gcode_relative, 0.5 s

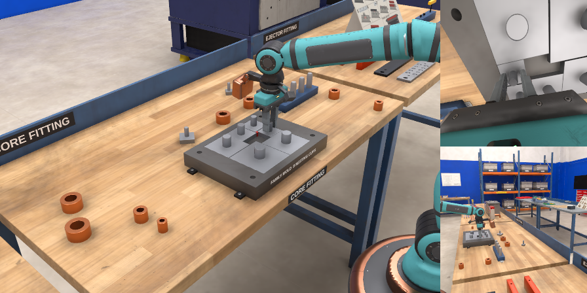R 585 175 924, 0 0 -100, 2 100 0, 28. Camera -150 1231 1619, 57 -64 -51, -75 -66 -2

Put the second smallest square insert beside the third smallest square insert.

G91 G1 X37.3 Y25.5 Z51.3 A-0.1 B0.0 C-7.4 S34.9
